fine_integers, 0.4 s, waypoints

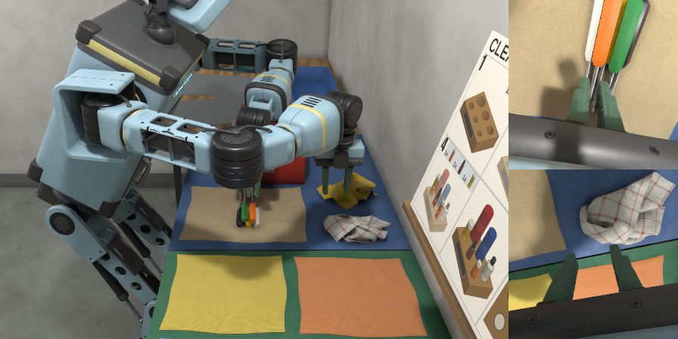R 577 -145 134, 1 -2 -100, 99 15 1, 41. L 359 -56 51, -1 0 -100, -99 -13 2, 11. Base. Camera 529 -1213 769, -12 87 -48, 99 14 0
57654,-14516,13422,20305,23727,-71,4058,35943,-5562,5128,23547,-20609,-136,1085,0,0,0

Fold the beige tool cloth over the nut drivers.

56843,-14924,12681,20304,23727,-70,4058,37009,-4386,7436,23536,-20610,-123,3053,2,1,0
